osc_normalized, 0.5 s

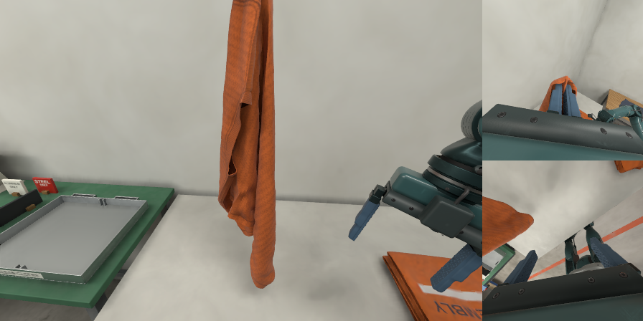R 351 -203 1166, -2 26 -96, -51 -83 -22, 103. L 521 31 1619, 50 -85 -15, -86 -51 0, 5. Base. Head 5 25. Camera 121 8 1419, 90 8 -42, 9 -100 0

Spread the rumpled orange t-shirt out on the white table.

[0.009, 0.096, -0.141, 0.228, 0.078, -0.452, -0.82, 0.011, 0.014, 0.007, -0.006, -0.009, 0.181, 1.00, 0.000, 0.000, 0.000, 0.000, 0.000]
